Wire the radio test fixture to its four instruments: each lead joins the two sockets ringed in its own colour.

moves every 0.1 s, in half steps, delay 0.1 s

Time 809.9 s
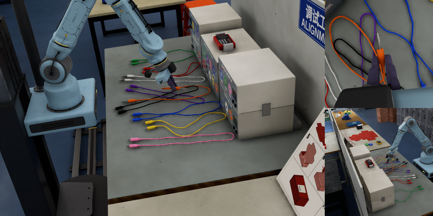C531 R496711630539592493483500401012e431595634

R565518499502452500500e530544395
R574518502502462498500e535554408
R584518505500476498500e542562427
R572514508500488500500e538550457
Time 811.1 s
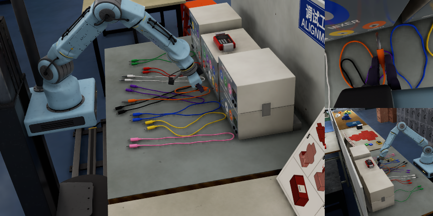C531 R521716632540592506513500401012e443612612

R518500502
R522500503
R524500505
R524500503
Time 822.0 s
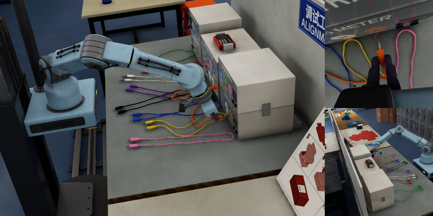C531 R530717577539592505513500401012e434638574

R522500503
R524500503
R524500503
R526500503
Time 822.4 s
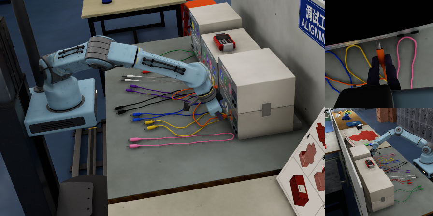C531 R534716577539592505513500401012e438640576

R526500503
R532500504501500496500
R530500504
R522500503
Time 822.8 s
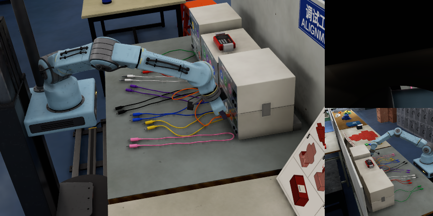C531 R537716578538592506513501401011e440642577

hold
hold
R508500501
R498500500
R496500499
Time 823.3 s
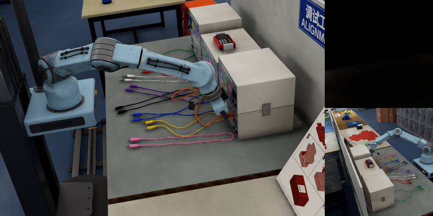C531 R537716578539592505513501401012e440641577

hold
hold
R498500502500500500513
hold
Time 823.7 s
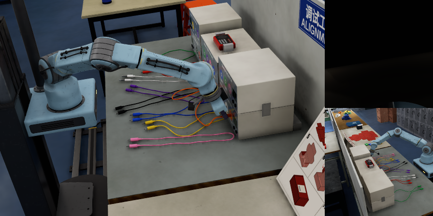C531 R537717578540592505513500401012e439641577

hold
hold
hold
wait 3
R488486498
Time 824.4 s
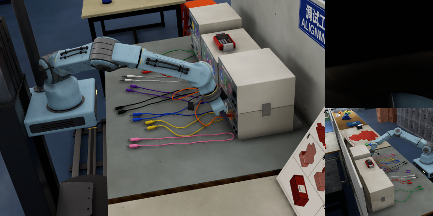C531 R537716578540592505513500401025e439641577

R474472501
R449460503
R428460511e438436484
R405462518500504500500e423422488
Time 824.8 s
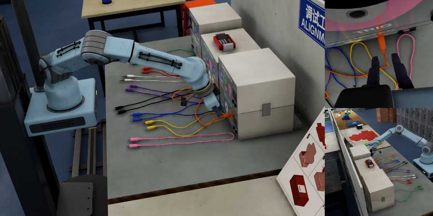C531 R526709579540591505513500401025e430631574

R390468524500512500500e419408505
R396476526500528500500e435404536
R404482525500544502500e455402565
R418490525500554502500e480406592
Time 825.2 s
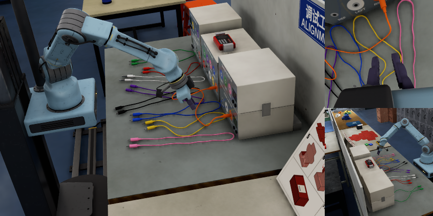C531 R504703584540591497492500400025e416610582

R435494521500556500500e502418609
R441494520500558500500e509434612
R443494519500560500500
R445496519500564500500
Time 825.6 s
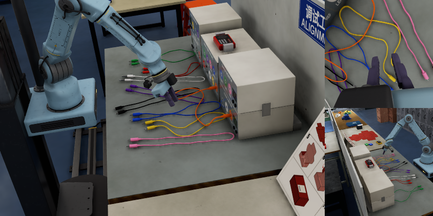C531 R490702588536591480451501413025e416594605

R445498521500568502500
R436500526500576502500
R432502529500582500500
R429502535500586500500e500488548
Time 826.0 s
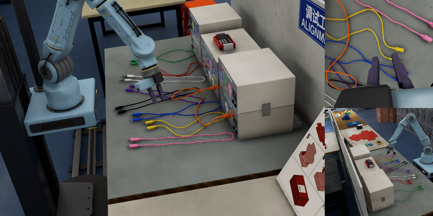C531 R476701594520591465412501453025e417589622

R428504537500586502500e502494533
R428508539500588502500e504498527
R430510541500586502500
R430514543500586502500
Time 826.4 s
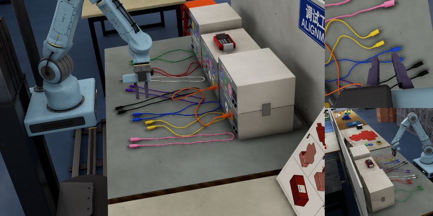C531 R460702602494591460401501516025e417588629

R431518547502588502500
R435522546502586502500
R438526544502584502500
R446532541502576502500e519512491
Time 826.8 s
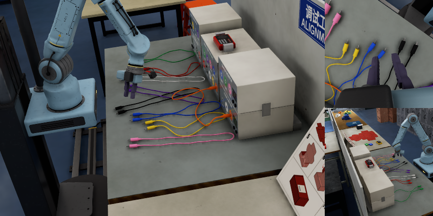C531 R446707612471591472431500573025e420589631

R455536534500568502500e524516485
R467538524500544500500
R478534513502522500500
R489520505502508500500
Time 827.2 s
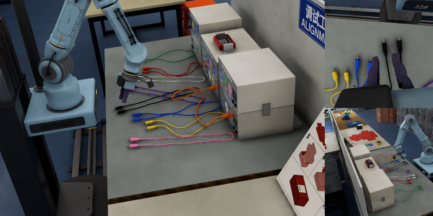C531 R438715617462591484461500592025e425592629

hold
R500500502
hold
R500500500
hold
R498512498
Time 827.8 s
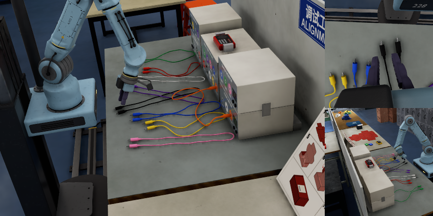C531 R438716617463591485462500592025e426593628

R496532497500498500500
R496544497e543528510
R496542499500498500500e544528520
R498534502e536524521
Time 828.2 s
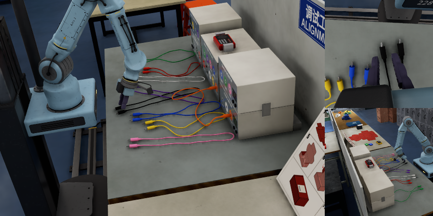C531 R437722617462591484461500592025e433598630

R498524502e524518515
R500514502
hold
hold
